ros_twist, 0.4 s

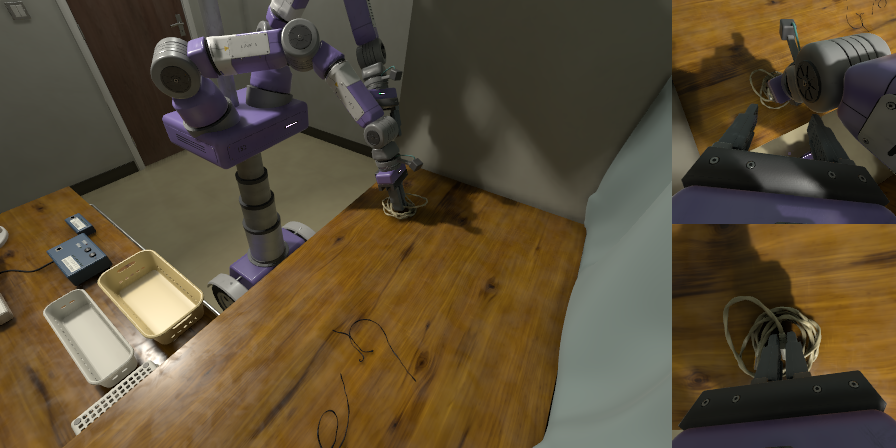R 585 83 22, 37 3 -93, 8 -100 0, 12. L 479 143 191, 50 -36 -79, -55 -83 2, 70. Camera 867 -600 579, -45 59 -66, 80 61 0

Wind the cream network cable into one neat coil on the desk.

right_twist: {linear: {x: -0.016, y: -0.007, z: -0.009}, angular: {x: 0.00, y: 0.00, z: 0.00}}
right_gripper: {position: 0.006}
left_twist: {linear: {x: 0.000, y: 0.000, z: 0.000}, angular: {x: 0.00, y: 0.00, z: 0.00}}
left_gripper: {position: 0.070}
